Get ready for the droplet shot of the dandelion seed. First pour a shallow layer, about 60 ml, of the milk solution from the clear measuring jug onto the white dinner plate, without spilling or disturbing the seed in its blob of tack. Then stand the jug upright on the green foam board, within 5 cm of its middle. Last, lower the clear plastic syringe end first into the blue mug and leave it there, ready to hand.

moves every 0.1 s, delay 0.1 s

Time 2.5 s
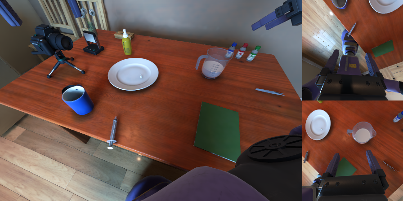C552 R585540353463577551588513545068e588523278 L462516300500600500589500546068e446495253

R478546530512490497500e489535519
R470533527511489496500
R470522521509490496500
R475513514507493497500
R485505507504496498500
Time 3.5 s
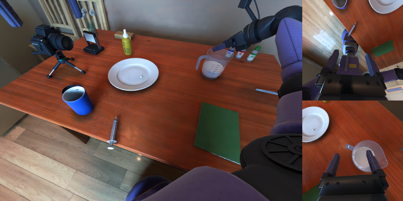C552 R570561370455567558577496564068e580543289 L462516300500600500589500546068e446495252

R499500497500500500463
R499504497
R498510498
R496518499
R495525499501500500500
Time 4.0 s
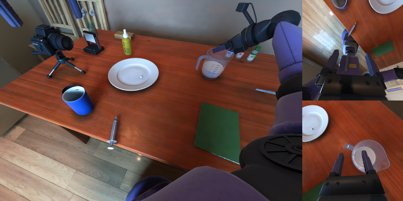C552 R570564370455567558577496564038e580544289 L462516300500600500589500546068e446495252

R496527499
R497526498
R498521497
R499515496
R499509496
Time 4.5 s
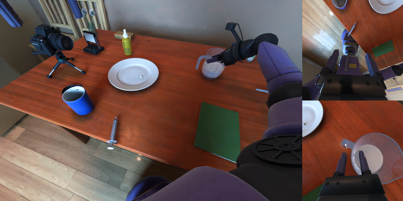C552 R568578371454567559577496564031e579550288 L462516300500600500589500546068e446495252

R499503497
hold
R499499497500500500469
hold
hold
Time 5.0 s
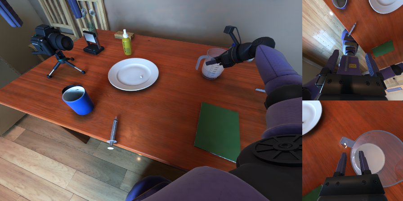C552 R568580371454567559577496564031e578551288 L462516300500600500589500546068e446495252

hold
hold
hold
hold
hold
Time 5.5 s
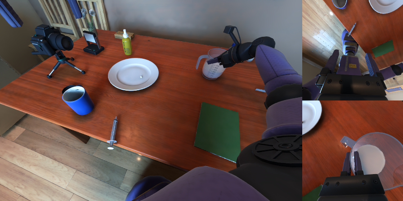C552 R568580371455567558577496564008e578551288 L462516300500600500589500546068e446495252

R500494497500500502500
R501490497500500503500
R503486497500500504500
R504483497500500505500
R502484497500500504500
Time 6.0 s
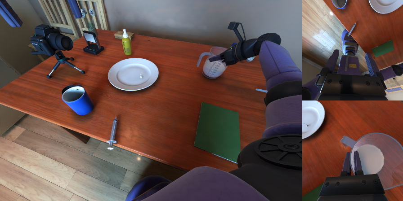C552 R570576371451565557576501564008e578550289 L462516300499600500589500546068e445495252

R501488497501500502500
hold
hold
hold
hold
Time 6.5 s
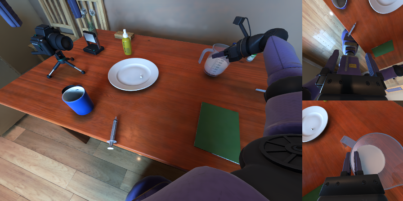C552 R570573371448564557576504564008e577548290 L462516300500600500589500546068e445495252

R492495496500499501500
R483493495500498502500
R474491494500496504500
R466488492500493506500e498503502
R456486491500492507500e497504503
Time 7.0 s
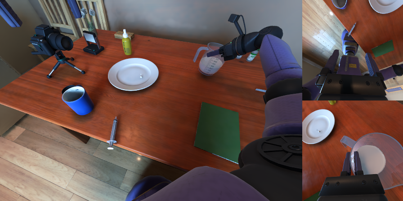C552 R562570370442561554573509568008e577549290 L462516300500600500589500546068e445495252

R450485491500491507500e492506506
R448486490500490507500e488507509
R447487490499490507500e485508510
R447489489499490506500e483508511
R447491488500490504500e481508511
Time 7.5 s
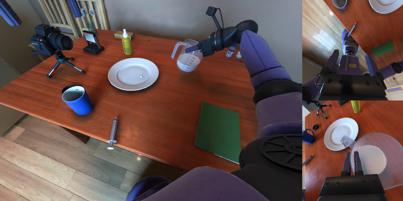C552 R534563366426554540558520579008e574551292 L462516300500600500589500546068e446494252

R446493488501490503500e479507512
R446495488501491502500
R447497487500491501500
R448497487500490501500
R448497486500491502500
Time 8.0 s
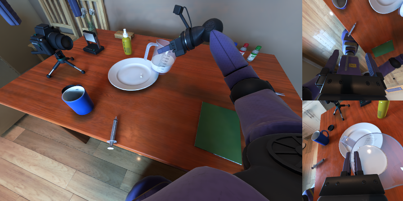C552 R504562360418551525541523588007e563555297 L462515300499600500589500546068e446494252

R448498484500491502500
R448497482500491502500
R448497481499492502500
R449497479498492502500
R450496478498491503500
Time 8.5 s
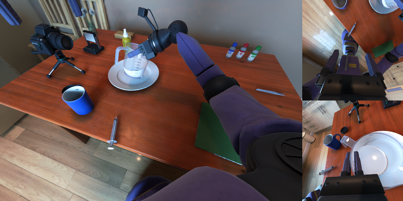C552 R476561352413548510525527593007e547558302 L463515300499600500589500546068e447494252

R452496478498492504500
R454496478497493504500
R463496482496494505500
R474495487495496507500
R488495493494498507500
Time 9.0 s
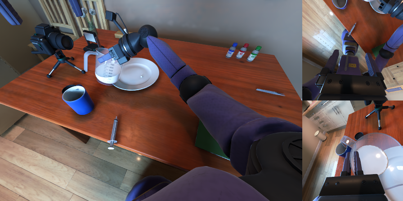C552 R452560342409540494509535593007e531557302 L463515300500600500589500546068e447494252

R498496498493499507500
R502496500495500506500
R502497499497500503500
R501498498499500502500
hold
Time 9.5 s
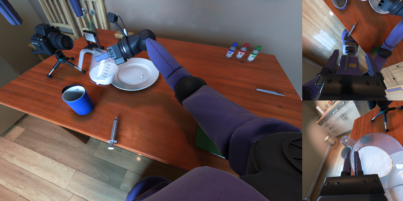C552 R451559342405530489504545589007e527558302 L463515300500600500589500546068e447494252

hold
hold
hold
hold
hold
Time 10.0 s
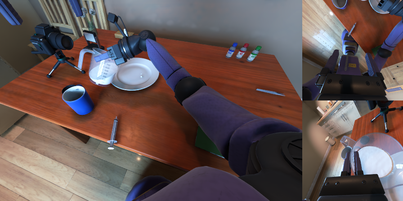C552 R451559342405530489504545589007e527558302 L463515300500600500589500546068e447494252

hold
hold
hold
hold
hold
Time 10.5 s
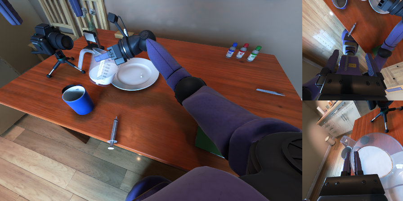C552 R451559342405530489504545589007e527558302 L463515300500600500589500546068e447494252

R501498497500500501500
hold
hold
hold
hold
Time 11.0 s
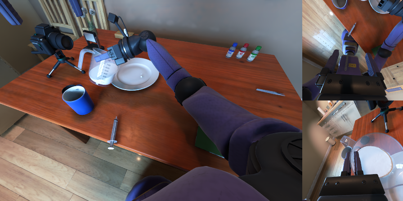C552 R451559342405529489503545589007e527558301 L463515300500600500589500546068e447494252

hold
hold
hold
hold
hold
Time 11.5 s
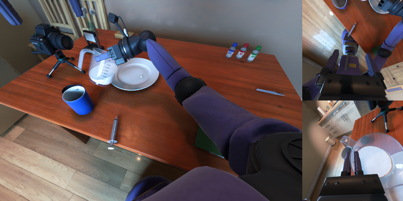C552 R451559342405529489503545589007e527558301 L463515300500600500589500546068e447494252

R501498499499500502500
R502498500497500503500
R504498500496500505500
R505497500495500507500
R505498501494499507500
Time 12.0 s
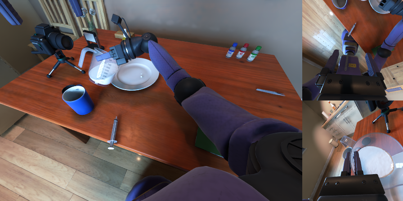C552 R452559343403523487500550587007e527559301 L463515300500600500589500546068e447494252

R504498501494499506500
R504498501494500506500
R504497501495500506500
R504497499496500505500
R503498498497500504500
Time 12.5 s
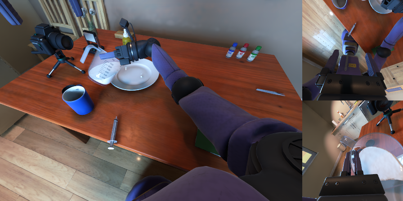C552 R454559345402509484493559580007e525558301 L463515300500600500589500546068e447494252

hold
hold
hold
hold
hold
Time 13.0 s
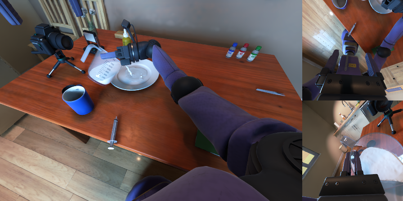C552 R454559346402507484491561579007e525557301 L463515300500600500589500546068e447494252

R501498496500500501500
hold
hold
hold
hold
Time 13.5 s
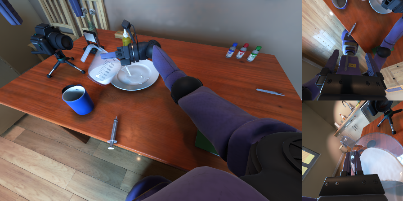C552 R454559346402506484491561579007e525557301 L463515300500600500589500546068e447494252

hold
hold
hold
hold
hold
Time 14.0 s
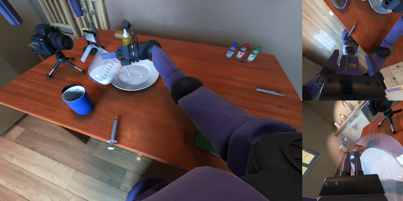C552 R454559346402506484491561579007e525557301 L463515300500600500589500546068e447494252

hold
R500498495502500499500
R499498494503500497500
R498497493505500496500
R497497493507500495500
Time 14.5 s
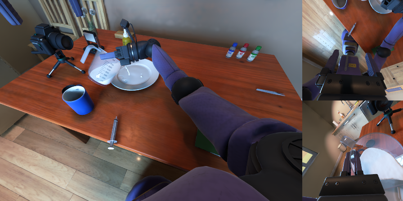C552 R454559345402510484493559581007e525558301 L463515300500600500589500546068e447494252

R496498492507500494500
R496498491508500493500
R496498492508500493500
R497498494507500495500
R498499495505500497500
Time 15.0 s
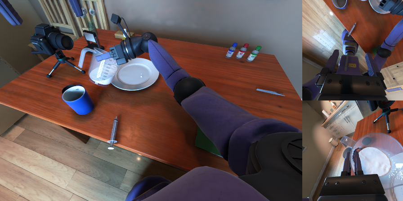C552 R451559342404525487500547588007e527558301 L463515300500600500589500546068e447494252

R499499496503500498500
hold
hold
hold
R501498497501500500500
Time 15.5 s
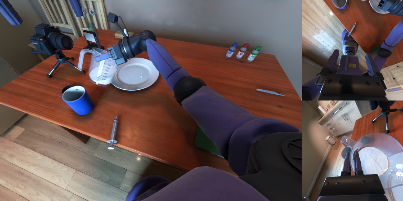C552 R451559342405529488502544590007e527558301 L463515300500600500589500546068e447494252

hold
R500498497500500500500
hold
hold
hold
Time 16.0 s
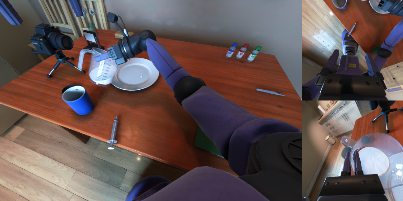C552 R451559342405529488502544590007e527558302 L463515300500600500589500546068e447494252

hold
hold
hold
R508499495502500499500e508499501
R516500491504501497500
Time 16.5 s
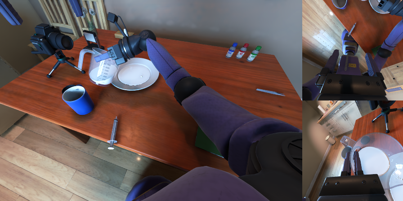C552 R451559342405529488502543590007e527558302 L463515300500600500589500546068e447494252

R526501487505502495500
R534502483507502494500
R541502479508502493500
R546503477508502492500
R549503476507502493500
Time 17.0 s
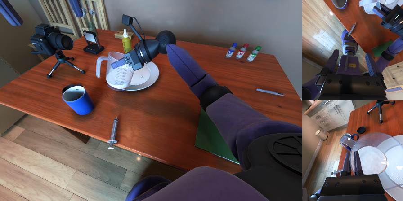C552 R469561334409542497511532594007e546564299 L463516300500600500589500546068e447494252

R549502475506502494500
R549501475505502496500
R549501476504502497500
R547501475503502497500e542488467
R545500475502502498500e529501463
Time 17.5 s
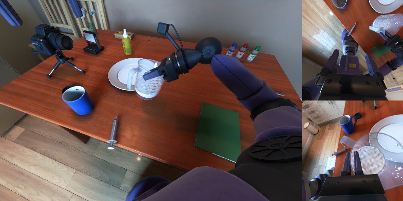C552 R497562321414550506519522596007e575560286 L463516300500600500589500546068e446495252

R545499475501502500500e517516459
R547500474501502500500
R548503474502503498500
R548506474503503496500
R547509473505502494500e499511458
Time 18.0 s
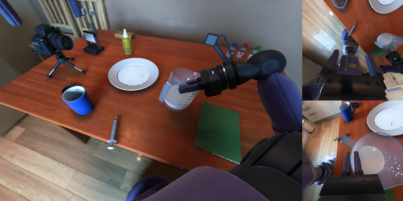C552 R524563308416553512526518595007e585568262 L462516300500600500589500546068e446495253

R546511473506502492500e499506458
R545513473507503490500
R543515474508503489500e494502461
R537514477507502490500e498493462
R530512481506501491500e498490469
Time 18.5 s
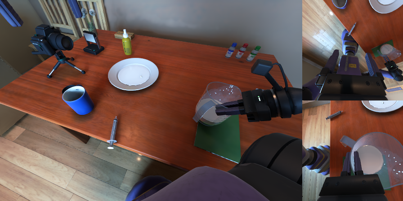C552 R549570295427564525533501594007e582572238 L462516300500600500589500546068e446495253

R520511487504501493500
R511512493502501496500
R505511496
R502509497
R500505498
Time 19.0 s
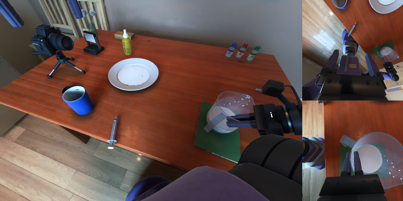C552 R556578290433568528534494594007e580571228 L462516300500600500589500546068e446495253

R500501499
R500499499501500500500
hold
R500500499501500500517 L500501498500500500469
L500507497501501500500
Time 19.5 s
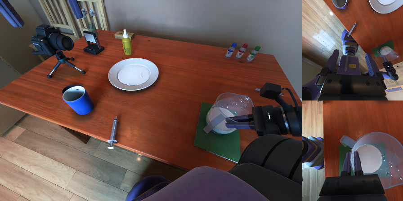C552 R556579290433569529534494594007e579571227 L462516300499600500589500546068e446495253

L500516496503503501500e486499491
R500499499500500500500 L500529494506505501500e475501486
L500539491508506501500
R499499498 L500546490510507502500
L501550491510508502500
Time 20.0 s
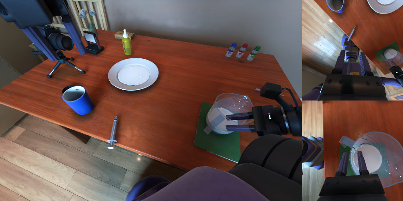C552 R557579290433569529534494594024e579571227 L463532298497599511592499538037e435496248

R501492499 L502551491510509502500
R502482498 L502551491511509503500
R503474497 L501551490510508503500
R505467497e517481506 L501551489510509502500
R508463495e519474503 L502551490510509502500
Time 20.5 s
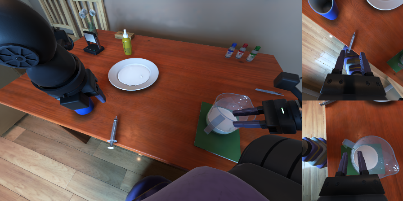C552 R558570290433569529534494594024e582569229 L464561294495595531598498522037e423506245

R510464494e516475504 L502550490510508502500
R510472495e510485506 L502546491510508502500
R507481495e506491505 L502541492509508502500
R503490497 L501530494506506502500
L500519495504503501500
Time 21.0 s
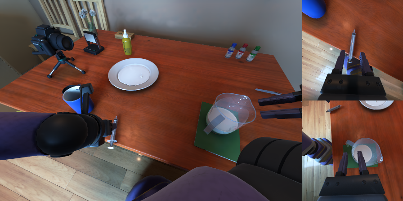C552 R563555288434569529534494594024e589558231 L465587290498588548600499506037e419520248

L500509497
hold
hold
hold
hold
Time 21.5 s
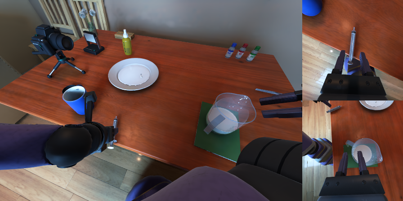C552 R563555288433569529534494594024e589558231 L465591289498587550600500505037e419525249

R499498498
R499498497 L498499498
hold
hold
hold
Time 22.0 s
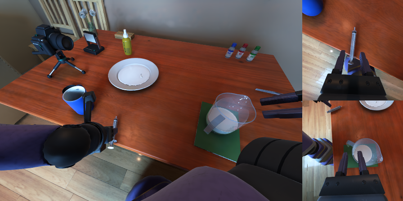C552 R563554287433569529534494594024e589558231 L465591289498587550600500505037e418525249

R500499499 L500508501
L500516504501500500500
L500520504
L499521504501500501500
L499517502
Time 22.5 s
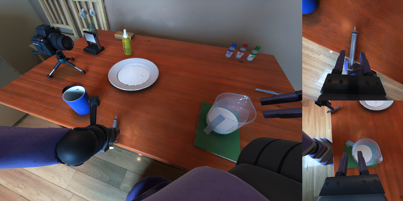C552 R563554287433569529534494594024e589558231 L465598291498586551600500505037e419530250

L500512499
L500506498
hold
hold
L500499499500500500463
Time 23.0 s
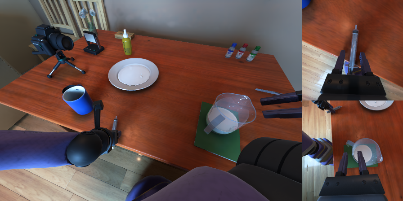C552 R563554287433569529534494594024e589558231 L465603291497586551600501505037e420535252

hold
hold
hold
hold
hold
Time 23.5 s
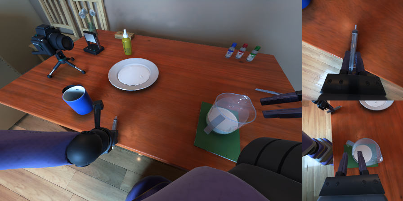C552 R563554287433569529534494594024e589558231 L465603291497586551600501505014e420535252

hold
hold
L499491499
L499481499499501499500e499481498
L499472499497504499500
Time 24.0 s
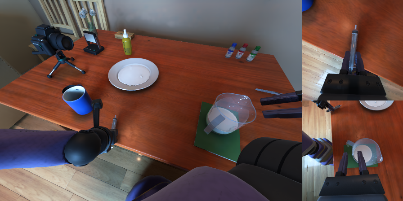C552 R563554287433569529534494594024e589558231 L465600291497586551600500504014e420534251

L499466499495508500500
L500469498492511501500
L500476499490514501500
L498479500489515501500
L497480500489515502500
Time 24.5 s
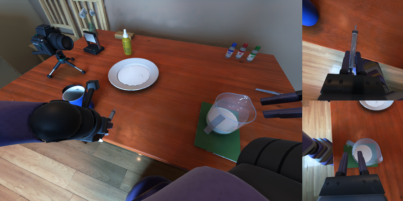C552 R563554287433569529534494594024e589558231 L464585291505592538599500485014e419517247

L497481500490514503500
L496482501490514504500
L494484501489515504500
L494485501489515504500
L493485502490515505500
